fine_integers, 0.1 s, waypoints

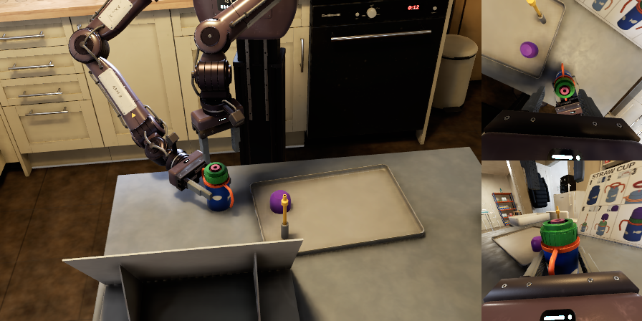R 506 -15 59, 50 86 -9, 87 -50 0, 60. L 518 7 185, 0 0 -100, 62 -79 0, 66. Base. Camera 1483 274 974, -75 -17 -63, -18 98 -5
50641,-1530,5918,-16615,-9617,-15247,6000,51775,711,18544,-29687,-10238,-46,6575,0,0,0

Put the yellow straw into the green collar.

50666,-1488,5932,-16529,-9566,-15316,5082,53515,4040,18976,-27511,-15108,-34,3634,-7,-3,0
